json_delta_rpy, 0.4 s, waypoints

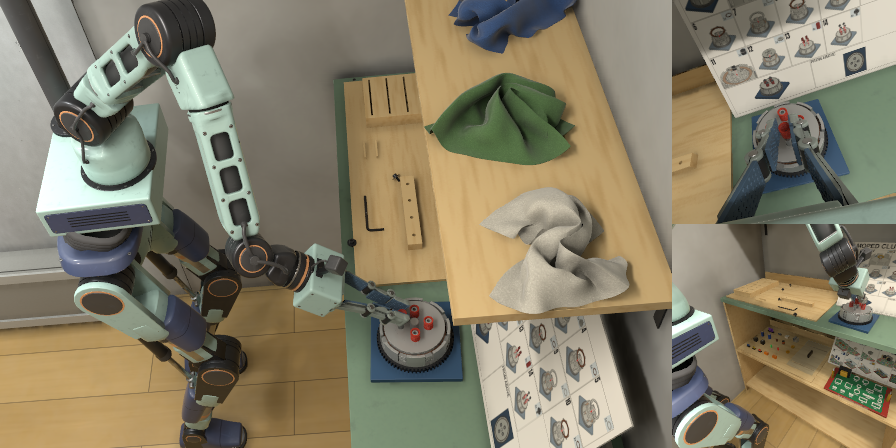R 528 -377 972, 79 -10 -60, -13 -99 0, 15. Base. Camera 476 -1106 2109, -2 63 -77, 99 -8 -9

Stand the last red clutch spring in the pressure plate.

{"arm": {"position": {"x": -1.5, "y": 1.1, "z": -1.2}, "rotation": {"roll": 0.3, "pitch": 0.4, "yaw": 0.5}, "grip": 0.07}, "base": {"forward": -0.2, "left": 0.0, "turn_left": 0.0}}
